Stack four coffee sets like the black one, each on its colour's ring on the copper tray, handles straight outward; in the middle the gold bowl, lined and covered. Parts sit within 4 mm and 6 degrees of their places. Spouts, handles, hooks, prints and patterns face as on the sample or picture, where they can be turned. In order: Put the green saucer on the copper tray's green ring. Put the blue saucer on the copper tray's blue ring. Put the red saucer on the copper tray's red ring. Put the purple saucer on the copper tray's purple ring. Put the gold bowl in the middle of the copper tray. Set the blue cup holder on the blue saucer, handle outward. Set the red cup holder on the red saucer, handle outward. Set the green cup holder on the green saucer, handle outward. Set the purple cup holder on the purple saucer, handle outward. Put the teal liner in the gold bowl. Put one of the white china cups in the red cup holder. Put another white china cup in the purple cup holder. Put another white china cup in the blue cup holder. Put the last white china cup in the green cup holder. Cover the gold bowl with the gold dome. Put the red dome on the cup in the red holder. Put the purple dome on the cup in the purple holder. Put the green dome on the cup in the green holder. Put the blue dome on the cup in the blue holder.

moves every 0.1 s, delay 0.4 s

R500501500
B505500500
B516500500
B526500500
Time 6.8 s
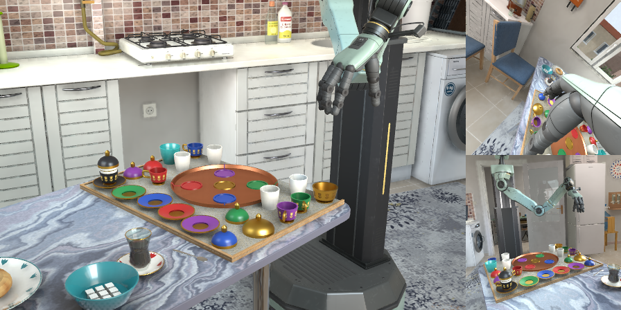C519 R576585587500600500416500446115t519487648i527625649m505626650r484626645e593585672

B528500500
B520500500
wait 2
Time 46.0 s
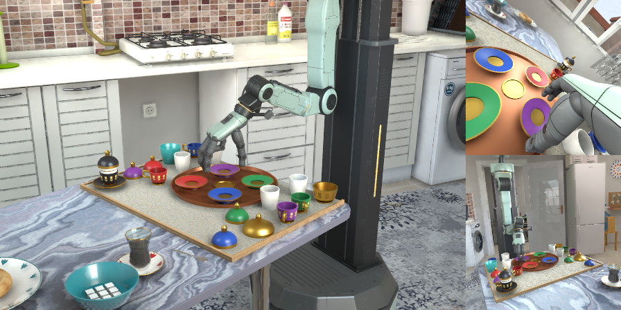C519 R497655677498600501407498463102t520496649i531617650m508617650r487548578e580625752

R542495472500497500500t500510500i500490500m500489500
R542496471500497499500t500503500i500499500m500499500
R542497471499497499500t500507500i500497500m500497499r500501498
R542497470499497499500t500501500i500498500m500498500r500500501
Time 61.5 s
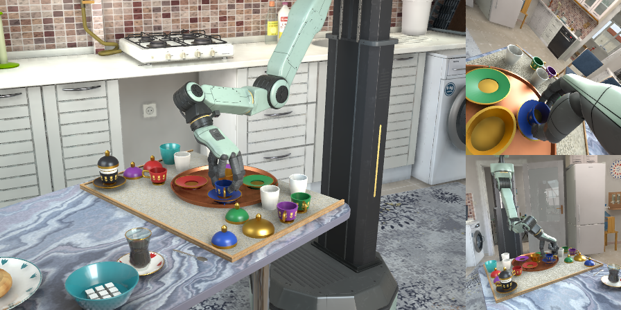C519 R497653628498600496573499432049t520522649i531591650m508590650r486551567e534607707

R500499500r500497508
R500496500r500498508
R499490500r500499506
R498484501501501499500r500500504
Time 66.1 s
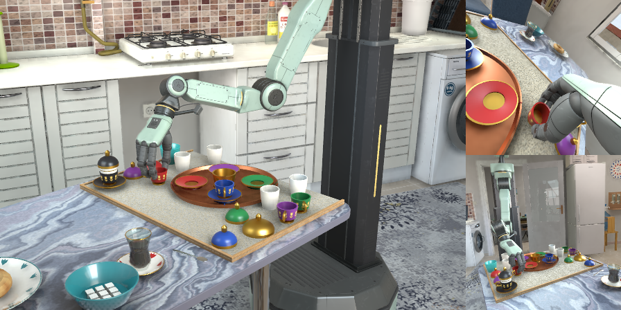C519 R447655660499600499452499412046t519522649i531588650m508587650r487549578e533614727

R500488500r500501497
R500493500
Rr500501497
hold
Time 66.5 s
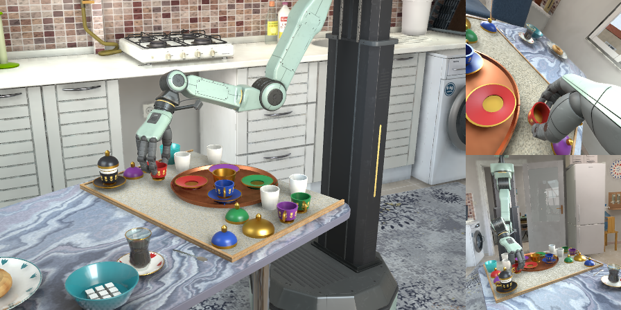C519 R447650660499600499452499412045t520523648i531588650m508587650r487548573e533613726

Rr500501497
R500500499
R506497498500498500500
R514493496500497500500r500502499
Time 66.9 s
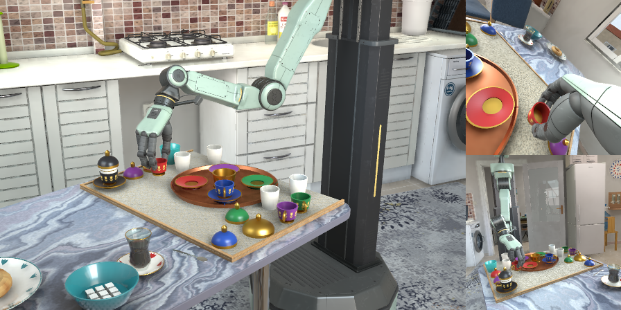C519 R447648660499600499452499412045t520523648i531588650m508587650r487550570e532613726

R526494492500496500500
R536498489500495500500
R541502488500494500500
R540504488500495500500
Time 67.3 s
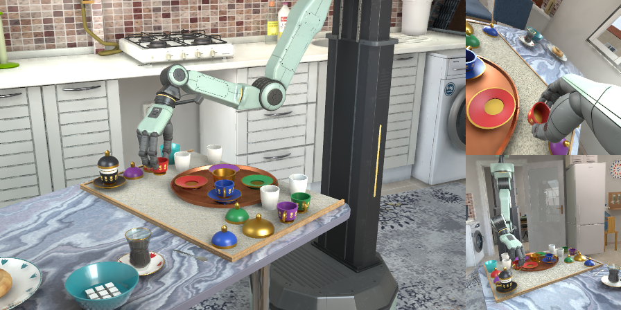C519 R450646659499600499454499411045t520523648i531588650m508587650r486551568e533614726

R531508490500496499500
R520511493500496499500
R510514497
R503515500t501508499i499496499m500497499
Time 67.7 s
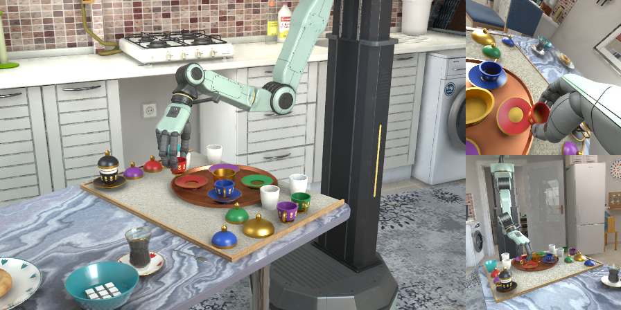C519 R466646654499600499461499408045t520523648i531588650m508587650r486552567e544618727

R500511500t500503500i500499500m500499500
R499506500t500499500i500501500m500501500
R500503500
Rt500499500i500501500m500501500
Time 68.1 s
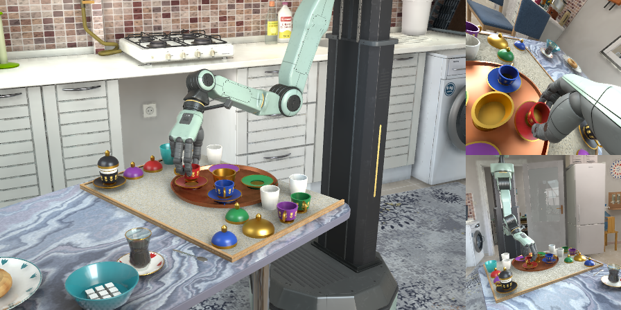C519 R472651652499600499464499407045t520523648i531588650m508587650r486552567e548619728

R500501500t500499500i500501500m500501500
Rt500497500i500503500m500503500
Rt500496500i500504500m500504500
Rt500497500m500505500r500499502
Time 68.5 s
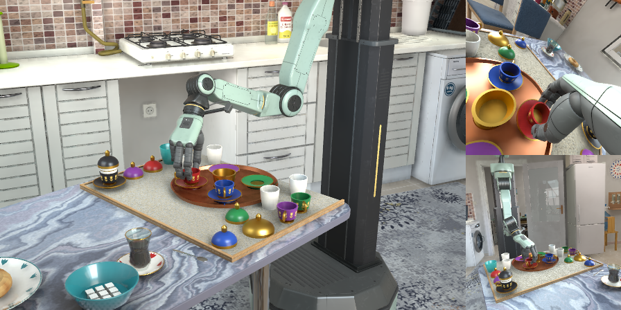C519 R472653652499600499464499407050t520521649i531590650m508589650r486552567e548620729

Rt500499500i500502500r500498506
hold
R500499500r500499506
R500496500r500499506
R500489500r500499505
R503484498500501500500i500501500m500501500r500499504
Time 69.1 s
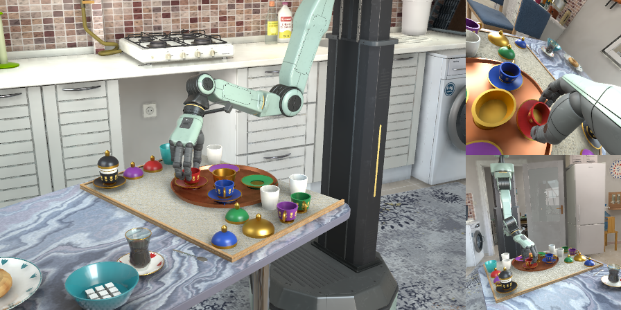C519 R472653652499600499464499407057t519518649i531594650m508594650r487551571e548620729

R514485492500504500500r500499502
R528490485500508500500
R538493479500512500500
R544495476500514500500
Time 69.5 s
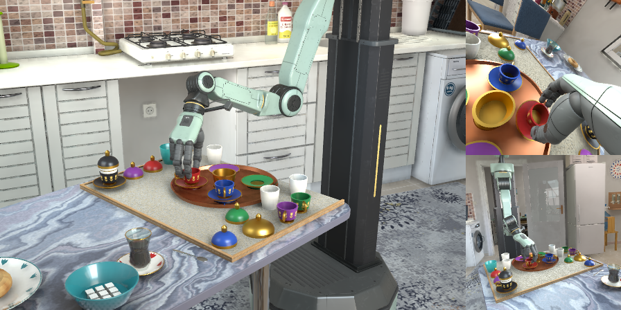C519 R472649652499600499464499407057t519518649i531594650m508594650r487549578e547619728

R546497475500514500500
R546499475500514500500
R545499475500514500500
R545499475499514499500
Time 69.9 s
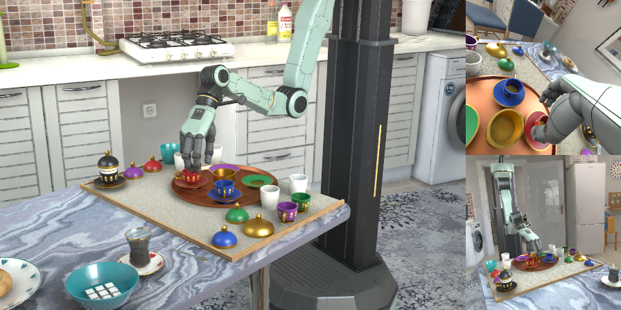C519 R485644645499600499451499413058t519518649i531595650m508595650r487548579e556621728

R546499475499514499500
R546499475500514500500
R546499474500514500500
R546501474500514499500
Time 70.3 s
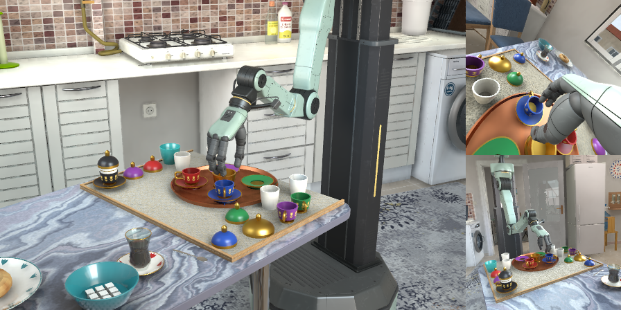C519 R506643634498600499433498426058t519518649i531595650m508595650r487548579e564622727

R546502475500514499500
R544502476500514499500
R540504478500514499500
R533507481500513500500
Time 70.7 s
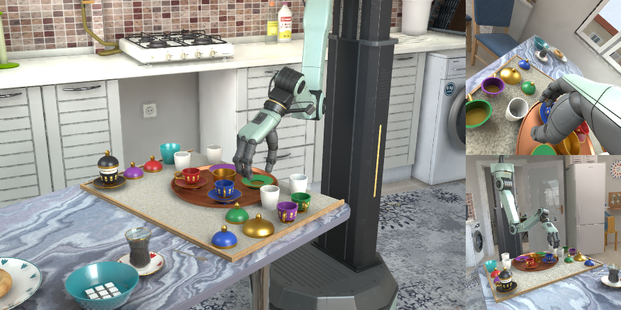C519 R526642623498600499418498442058t519518649i531595650m508595650r487548579e569621719

R521510488500511500500
R511511494500509499500
hold
hold
